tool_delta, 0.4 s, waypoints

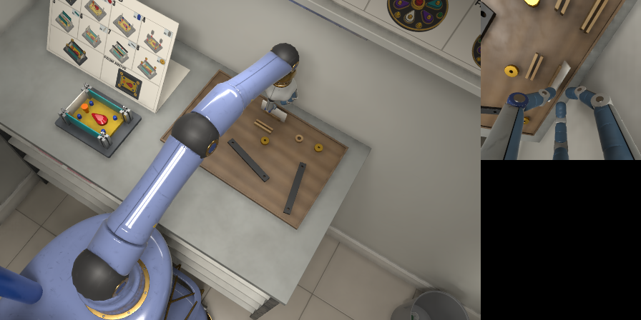R 194 1137 692, 9 99 13, 55 -16 82, 19, tips 0 -18 146, 15 9 147, -15 9 147. Base. Camera 2079, 7 91 40, 100 -7 0

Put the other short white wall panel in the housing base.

R499500506500499499499t500500500i501500499m500500500 B500500500
